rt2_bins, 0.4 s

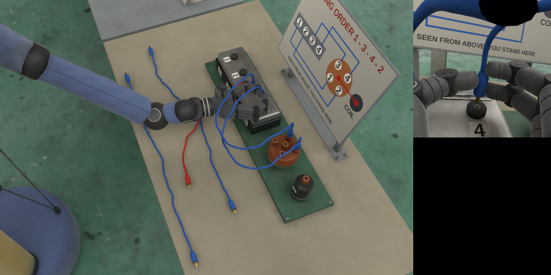R 249 -1076 140, 22 -98 2, -97 -21 12, 7, tips 0 -16 158, 15 13 160, -15 14 161. Base. Camera -581 -921 1251, 52 2 -85, 3 -100 -1

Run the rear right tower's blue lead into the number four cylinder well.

0 128 128 121 133 132 128 255 128 128 128 128 128 128 128 128 128 128 128 128
